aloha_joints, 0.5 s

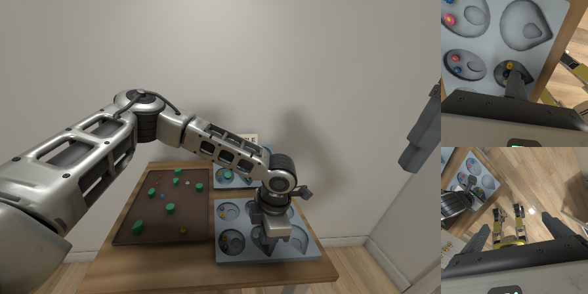R joints 140 37 -102 102 -47 101 -115, 344 -138 334, 0 0 -100, 0 -100 0, 110. L joints 100 22 -112 104 95 -70 19, 400 51 22, 0 0 -100, -87 -49 0, 0. Torso joints 331. Base. Camera 121 40 430, 78 39 -49, 44 -90 0
[1.748, 0.379, -1.957, 1.815, 1.657, -1.219, 0.335, 0.00, 2.452, 0.646, -1.776, 1.780, -0.820, 1.761, -2.007, 1.00, 0.331, 0.000, 0.000, 0.000]

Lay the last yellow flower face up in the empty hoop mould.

[1.744, 0.392, -1.956, 1.790, 1.661, -1.223, 0.299, 0.00, 2.452, 0.646, -1.776, 1.781, -0.820, 1.761, -2.007, 1.00, 0.331, 0.000, 0.000, 0.000]
